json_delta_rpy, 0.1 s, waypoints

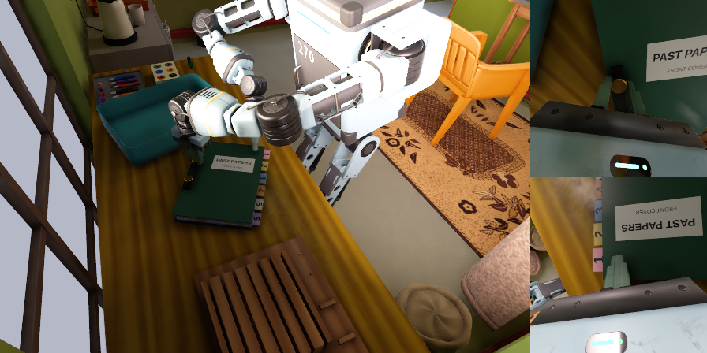R 302 5 56, 22 53 -82, 92 -40 -1, 0. L 510 -15 67, -1 -1 -100, -59 81 0, 26. Base. Camera 664 774 813, -32 -61 -73, -90 44 2

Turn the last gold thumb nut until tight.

{"right": {"position": {"x": 0.6, "y": -0.1, "z": -1.8}, "rotation": {"roll": -0.3, "pitch": 0.1, "yaw": -0.1}}, "left": {"position": {"x": 0.1, "y": -0.9, "z": -0.6}, "rotation": {"roll": -0.6, "pitch": -0.8, "yaw": -27.5}, "grip": 0.00}, "base": {"forward": 0.3, "left": 0.3, "turn_left": 0.0}}
